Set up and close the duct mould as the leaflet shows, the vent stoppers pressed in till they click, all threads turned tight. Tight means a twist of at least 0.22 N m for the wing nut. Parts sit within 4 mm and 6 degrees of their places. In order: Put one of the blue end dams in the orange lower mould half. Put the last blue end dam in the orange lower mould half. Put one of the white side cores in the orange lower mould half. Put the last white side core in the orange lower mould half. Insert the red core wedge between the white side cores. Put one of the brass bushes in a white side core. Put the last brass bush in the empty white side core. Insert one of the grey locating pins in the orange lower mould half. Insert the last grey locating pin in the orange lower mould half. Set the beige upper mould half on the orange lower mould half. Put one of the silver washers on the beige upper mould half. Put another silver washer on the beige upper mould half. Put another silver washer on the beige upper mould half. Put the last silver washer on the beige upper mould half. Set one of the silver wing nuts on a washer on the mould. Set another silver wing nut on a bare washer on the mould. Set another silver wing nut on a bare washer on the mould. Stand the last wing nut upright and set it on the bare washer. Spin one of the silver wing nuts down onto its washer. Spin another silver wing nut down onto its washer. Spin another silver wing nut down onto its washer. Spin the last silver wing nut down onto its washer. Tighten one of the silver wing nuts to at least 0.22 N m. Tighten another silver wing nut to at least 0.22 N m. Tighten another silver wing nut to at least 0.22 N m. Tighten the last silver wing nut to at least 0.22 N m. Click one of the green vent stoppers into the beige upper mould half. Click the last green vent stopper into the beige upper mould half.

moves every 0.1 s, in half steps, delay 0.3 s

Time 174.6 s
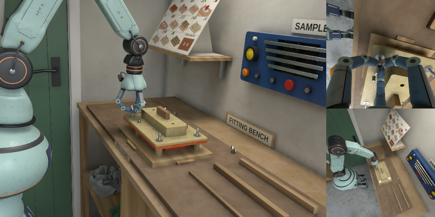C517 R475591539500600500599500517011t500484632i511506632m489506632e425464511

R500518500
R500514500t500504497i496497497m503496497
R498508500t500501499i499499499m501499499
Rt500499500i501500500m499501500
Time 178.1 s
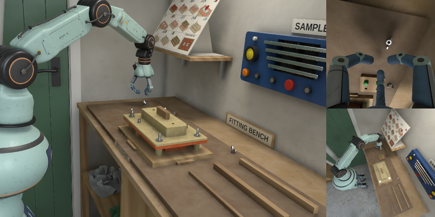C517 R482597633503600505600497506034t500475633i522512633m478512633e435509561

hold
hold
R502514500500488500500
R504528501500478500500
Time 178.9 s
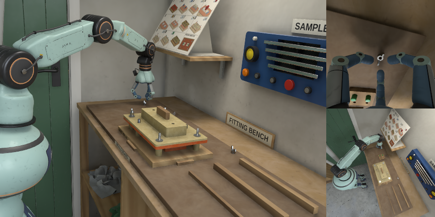C517 R483607638503600506598496518034t500475633i522512633m478512633e436520565

R500512500
hold
Rt500506500i495497500m504498500
hold
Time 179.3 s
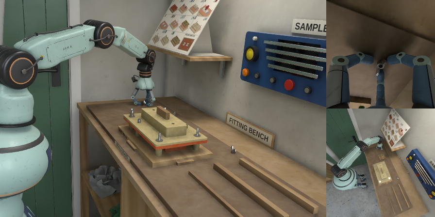C517 R483613638502600506597496523033t500475633i522512633m479512632e437523565

Rm504498500
Rt500503500i495497499m504498500
Rt500503500i495497499m504498500
R502502500i495498500m504498501
Rt500503500i496498500m504498500
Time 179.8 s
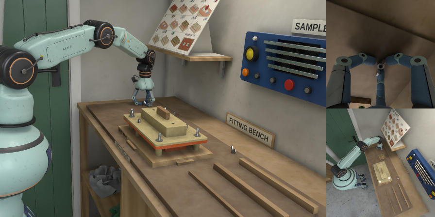C517 R483613638502600506597496523023t500481632i517509633m483510632e437524565

Rt500501500i496498500m504498500
Rt500498500i500500499m504497500
Rm504497500
Rt500502499i497498498m501499499
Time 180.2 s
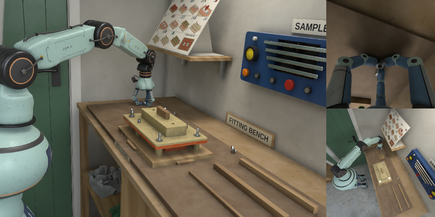C517 R483613638502600506597496523014t500484632i512507633m487508632e437524565

Rt500505498i494496497m503498497
Rt500507497i492495496m504497496
hold
hold
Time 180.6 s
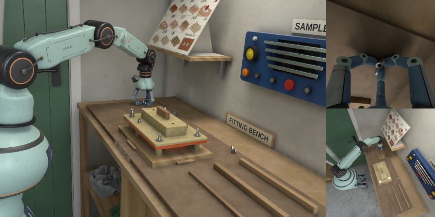C517 R483613638502600506597496523013t500483632i511507632m489507632e437524565

R500490500
R500476498i495496496
R503450494
R505434481
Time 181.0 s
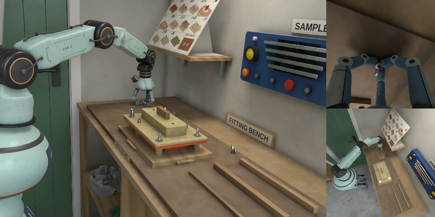C517 R483613638502600506597497523011t500484632i509506632m489507632e437523565

R517438442500502500500
R528458401
R533468382500502502500
R533472378500502502500
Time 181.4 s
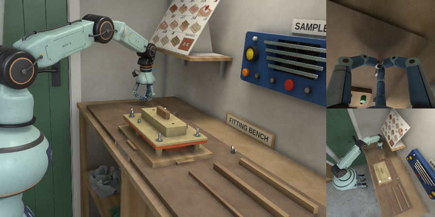C517 R484602635502600507597496523011t500484632i509506632m489507632e437511560

R533474380500504500500i496495496m504496496
R533474382
R535474380
R535474380498502502500
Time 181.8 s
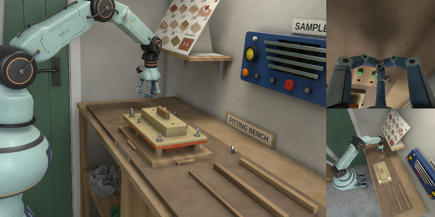C517 R492595609502600507598496521011t500484632i509506632m489507632e439492545

R535476378498504502500
R535476382
R532476386498502500500
R529476393m504496498
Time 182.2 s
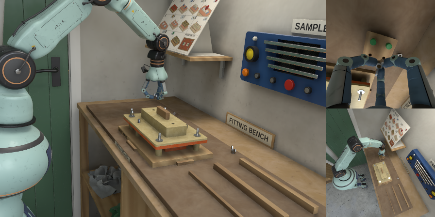C517 R499590583502600507598496519011t500484632i510505631m489507631e440481530

R523482417498502500500
R517488442
R508494473i497496498m503496498
Rt500504497i498497498m502497498
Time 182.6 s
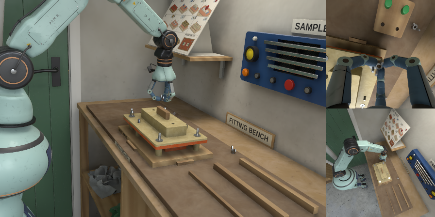C517 R506585559503600507598496518011t500484632i510505631m489507631e439476519

hold
Rt500504498
R500502502
R500510502
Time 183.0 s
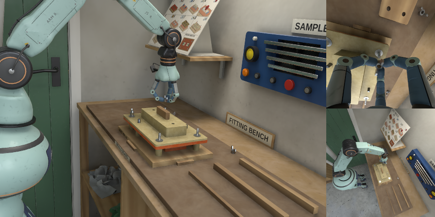C517 R507583554503600506598496517011t500484632i510505632m489506632e439475517

R497518504
R497522504
R499520504
R500516500
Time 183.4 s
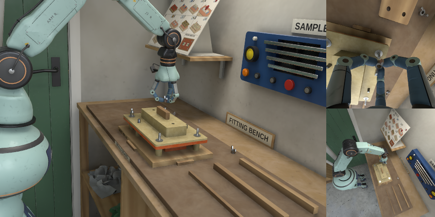C517 R507585554503600506598496517011t500483632i510505632m489506632e440476518

R502512498
R505510497
R505508497
R502506498
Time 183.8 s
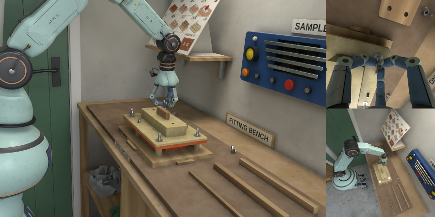C517 R507589554503600506598496517011t500483632i510505632m489506632e442477519

R500506500
hold
Rt500505497i499497499m502497498
hold
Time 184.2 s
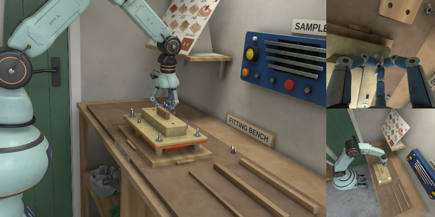C517 R507591554503600506598496517011t500483632i510505632m489506632e443478519

hold
R500508500
R500518500
R500520500
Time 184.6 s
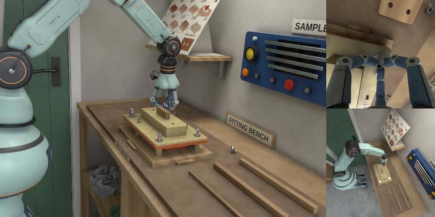C517 R507591554503600506598496517012t500484632i511505632m489506632e443478519

R500514500t500504498m501498499
R500508500t500501500i499499500m500499500
R500502500t500499500i501501500m499501500
Rt500497500i503502500m497502500
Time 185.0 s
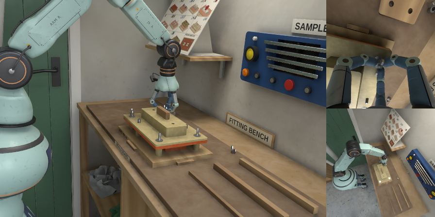C517 R507594554503600506598496517012t500484632i511505632m489506632e444479520

Rt500495500i505503500m495502500
Rt500492500i509506500m492504500
Rt500496500i507505500
Rt500499500
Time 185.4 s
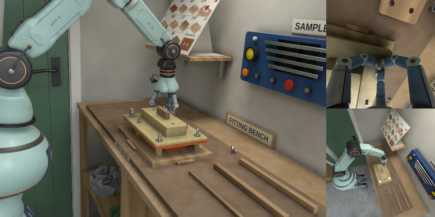C517 R507595554503600506598496517016t500481632i512506632m487508632e444480520

hold
hold
hold
hold
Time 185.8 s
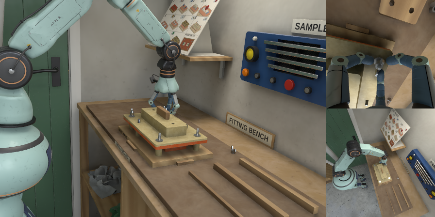C517 R507595554503600506598496517030t500477632i520512632m480511632e444480520

R500486500
R499472504t500494500i505503500m495503500
R503464523504506499500t500489504i516509511m485509511
R505468545507514497500t500481512i520512514m481512514
R508484568509520497500t500481514i516509512m484510512
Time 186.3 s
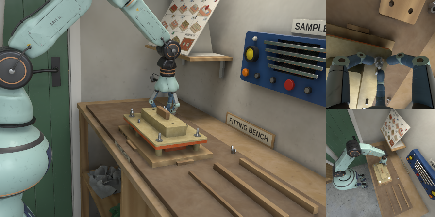C517 R507592554503600506598496517033t500476632i521512632m479512632e443478519

R509500586511526498500t500486509
R508510592513526496500
R508510592513526496500
R508510592515528496500
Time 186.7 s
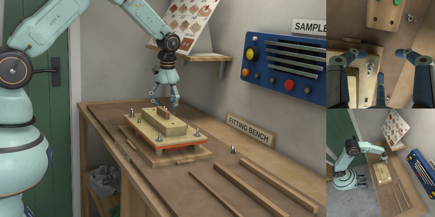C517 R509588568506599512600494502077t500454647i541524647m459524646e442480523

R510510593515528496500
R508510590514526498500
R508510590514524498500
R508508580514522498500
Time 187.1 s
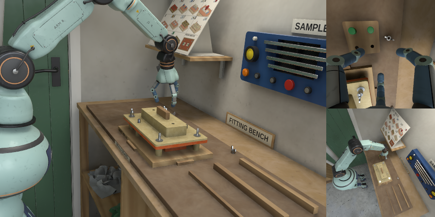C517 R511590588512597520598492481080t500452647i541524647m459524647e443486532

R508508566512518500500
R503512543508512499500
R503516523506506499500
R501510508
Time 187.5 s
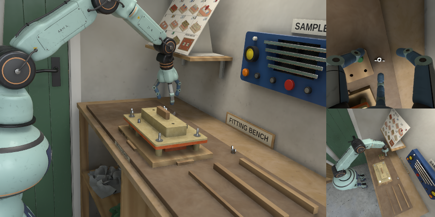C517 R513592606516595526593494464080t500452647i541524647m459524647e445493539

hold
R500500500500500500500
hold
hold
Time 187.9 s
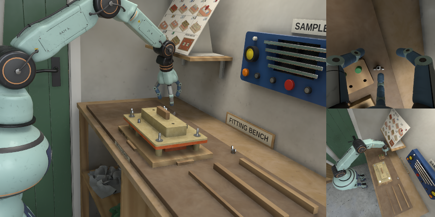C517 R513594609517594528592495462080t500452647i541524647m459524647e445495541

R504516501500508500500
R506530499500514500500
R506540499500512500500
R506540501500508500500
R502532500
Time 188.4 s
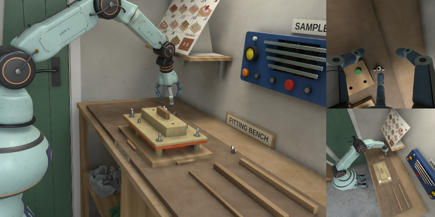C517 R514597609518594527590495457080t500452647i541524647m459524647e446496542

R500520500
R501510494
R506506489
R511504481m498500500
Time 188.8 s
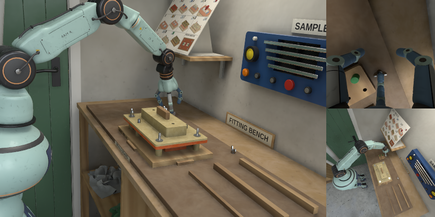C517 R515604609519594527589495454080t500452647i541524647m459524646e447500543

R513504472
R513504468m494503501
R515504468m494503501
R515500468m498501501
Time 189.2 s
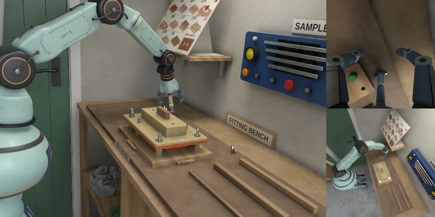C517 R516604606519594526589495454077t500452647i541524647m462522646e448499541

R515498468m501500500
R515498468
R515500468
R515500468
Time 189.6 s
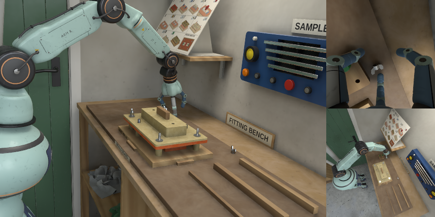C517 R519605598519594527589495454081t500452647i541524647m457524647e450498538

R513500468
R513500468
R515500470
R515500470
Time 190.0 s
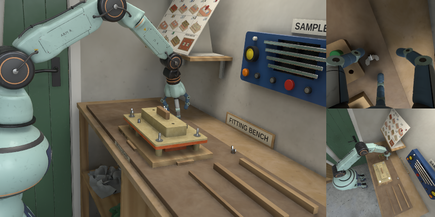C517 R523605591519594527589495454080t500452647i541524647m458524647e451497534

R515500468
R515500468
R513500470
R513500468
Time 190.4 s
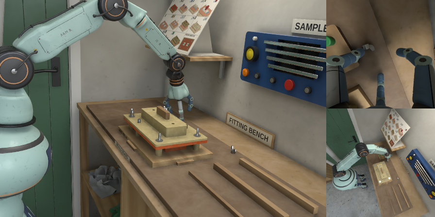C517 R526605585519594527589495454080t500452647i541524647m458524647e453496531

R513500468
R515500468
R515500470
R515500470
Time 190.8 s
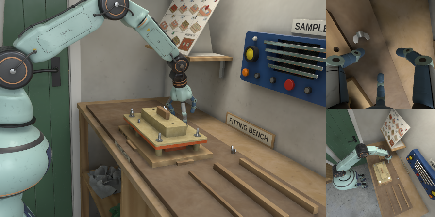C517 R529605578519594527589495454080t500452647i541524647m458524647e454496528

R513500472
R509500481
hold
hold
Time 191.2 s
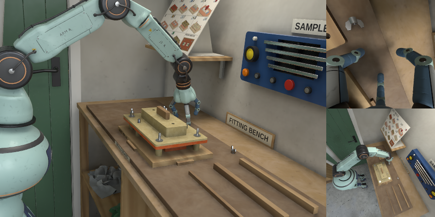C517 R532605571519594527589495454080t500452647i541524647m458524647e456495524

hold
R500484500
R500468500500502500500t500506498i495497497m505497498
R501456496499510504500t500511492i490494490m510494491
R501454492498520510500t500512490i490494489m510494490
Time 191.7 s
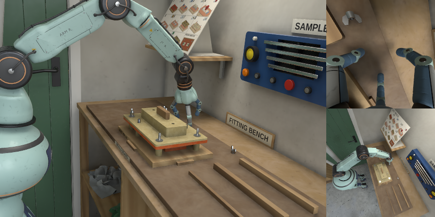C517 R532604570519595527589495454080t500452647i541524647m458524647e456495524

R504470486495538517500t500512489i490494489m511494489
R503492482494554523500t500510493i490494494m510494493
R503500480492562523500i497498497m508495496
R503502478490562523500t500504499i497498499m502499499
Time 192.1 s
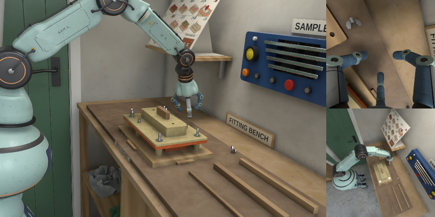C517 R532595569517596524583499444056t500464638i531518637m469518638e454492523

R503502478489564520500t500503499i497499499m502499499
R503504478487562518500t500501501i498499499
R505508479485562516500t500498502i491495496m509495496
R505516481486556512500t500501500i499499500m501499500
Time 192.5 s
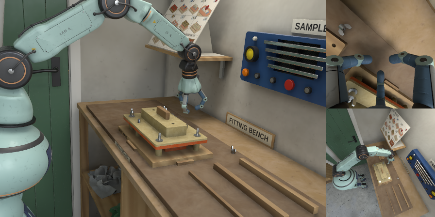C517 R533595564508599512549507413039t500473633i524514633m476514633e457497524

R502526488491536507500
R501532496
R500522500500504500500
hold
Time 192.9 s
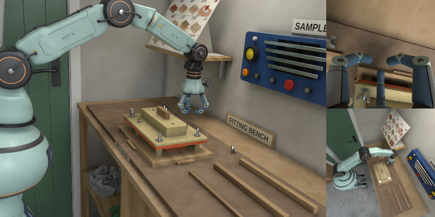C517 R534598560501600501508501400032t500473634i519511631m481511631e460503526

R498502500
hold
R500496500
R502478498500498500500
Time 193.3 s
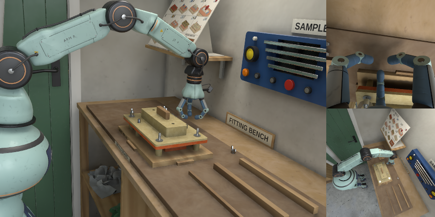C517 R534601559500600500505500400034t500474633i521512632m478512632e461505526

R505462493500492500500
R517462470500472498500
R533474446501450496500
R541488432501436496500
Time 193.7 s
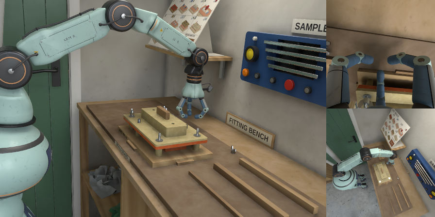C517 R534598559500600500506500400034t500474633i522512632m478512632e460503525

R544498426501430494500
R544502426499430494500
R546504426497430493500
R546504426497430493500
